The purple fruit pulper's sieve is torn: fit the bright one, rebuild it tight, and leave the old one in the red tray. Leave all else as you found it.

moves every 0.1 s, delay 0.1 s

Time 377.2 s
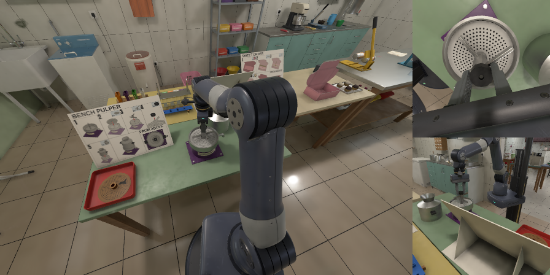C549 R494630375501600499520501598034e522540300

R501499499501550501500
R501499499501549501500
R501499499501551501500
R500499499501551501500
R500499499501550501500
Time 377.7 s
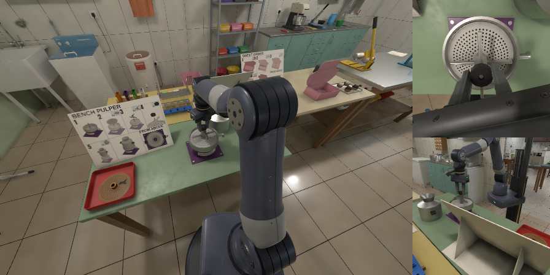C549 R494630375501600499592500540034e522540300

R500499499501550501500
R500499499501546501500
R500499499501539501500
R500499499501526501500
R500499499501512501500
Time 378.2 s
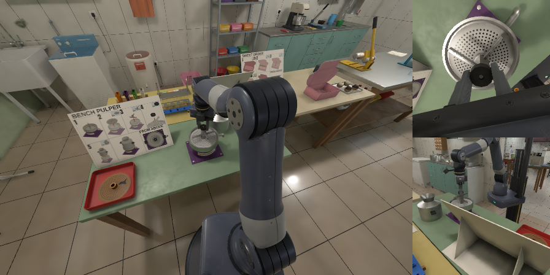C549 R494630375501600499592498460034e522540301

hold
hold
R500499499501519502500
R500499499501540502500
R500499499502548502500
